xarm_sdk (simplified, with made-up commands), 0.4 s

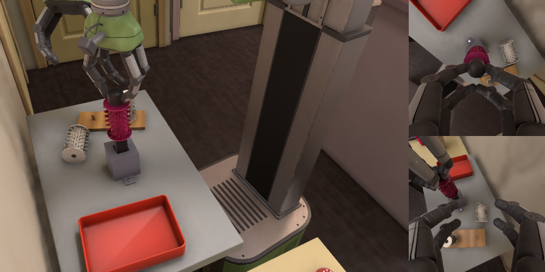R 528 -70 221, 31 59 -74, 88 -47 0, 59, tips 18 -38 147, 18 37 146, -18 37 146, -18 -37 146. L 484 54 207, 0 0 -100, 60 -80 0, 23, tips 19 18 147, 18 -20 146, -18 -7 142, -18 5 142. Base. Camera 682 576 591, -46 -58 -67, -82 56 7
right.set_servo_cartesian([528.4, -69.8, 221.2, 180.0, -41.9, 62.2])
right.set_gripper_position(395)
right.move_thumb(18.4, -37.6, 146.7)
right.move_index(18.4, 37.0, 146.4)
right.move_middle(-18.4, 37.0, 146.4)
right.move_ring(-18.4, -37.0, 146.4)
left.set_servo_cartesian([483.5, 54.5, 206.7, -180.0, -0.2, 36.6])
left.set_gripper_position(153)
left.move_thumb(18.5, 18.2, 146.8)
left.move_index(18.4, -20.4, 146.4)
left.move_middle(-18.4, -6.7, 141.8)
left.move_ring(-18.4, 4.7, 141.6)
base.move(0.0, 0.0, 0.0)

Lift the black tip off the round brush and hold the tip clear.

right.set_servo_cartesian([528.5, -69.7, 221.2, 180.0, -41.9, 62.2])
right.set_gripper_position(394)
right.move_thumb(18.4, -37.0, 146.8)
right.move_index(18.4, 37.1, 146.4)
right.move_middle(-18.4, 37.1, 146.4)
right.move_ring(-18.4, -37.1, 146.4)
left.set_servo_cartesian([493.6, 48.4, 207.1, -179.9, -0.3, 74.2])
left.set_gripper_position(50)
left.move_thumb(18.5, -1.5, 138.9)
left.move_index(18.4, 5.9, 135.6)
left.move_middle(-18.4, 5.1, 136.6)
left.move_ring(-18.4, -5.3, 136.7)
base.move(-0.1, -0.1, 0.0)
